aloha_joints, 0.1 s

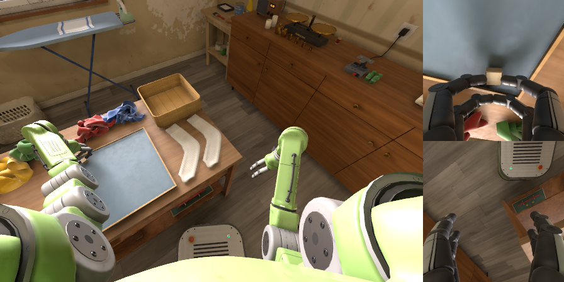R joints 18 -38 63 90 66 -154 -42, 359 -284 71, 0 0 -100, 0 100 0, 126, tips 18 -74 147, 18 74 147, -18 74 147, -18 -74 147. L joints 44 46 1 46 148 102 60, 520 624 20, 10 10 -99, -71 70 0, 20, tips 18 18 130, 18 -18 130, -18 -6 130, -18 6 130. Torso joints 689. Base. Camera 103 -4 743, 55 -4 -84, -8 -100 0
[0.769, 0.805, 0.015, 0.805, 2.584, 1.785, 1.041, 0.16, 0.018, 0.018, 0.130, 0.018, -0.018, 0.130, -0.018, -0.006, 0.130, -0.018, 0.006, 0.130, 0.306, -0.667, 1.103, 1.574, 1.143, -2.693, -0.734, 1.00, 0.018, -0.074, 0.147, 0.018, 0.074, 0.147, -0.018, 0.074, 0.147, -0.018, -0.074, 0.147, 0.689, 0.000, 0.000, 0.000]

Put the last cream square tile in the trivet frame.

[0.769, 0.807, 0.014, 0.802, 2.584, 1.783, 1.041, 0.04, 0.018, 0.015, 0.130, 0.018, -0.015, 0.129, -0.018, -0.003, 0.129, -0.018, 0.003, 0.129, 0.305, -0.666, 1.103, 1.573, 1.143, -2.694, -0.733, 1.00, 0.018, -0.074, 0.147, 0.018, 0.074, 0.147, -0.018, 0.074, 0.147, -0.018, -0.074, 0.147, 0.689, 0.000, 0.000, 0.000]
